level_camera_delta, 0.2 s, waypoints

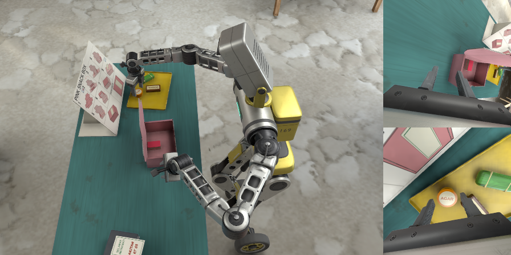R -303 1379 1363, 0 100 -1, 41 1 91, 62. L -129 1273 792, -40 83 39, -11 -46 88, 44. Base. Camera 1422, -1 78 62, 100 1 0

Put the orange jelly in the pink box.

R500523500500500500500 L499500500500500500500 B500500500
